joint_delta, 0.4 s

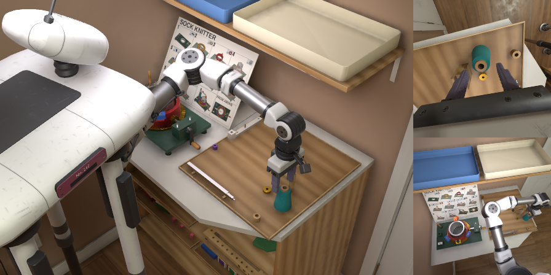R joints 3 107 95 103 74 82 1, 531 -406 108, 0 1 -100, -97 25 1, 58. Torso joints 572. Base. Camera -428 -785 1179, 62 42 -66, 55 -84 -2

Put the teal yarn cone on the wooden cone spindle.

R511488515496516486495500
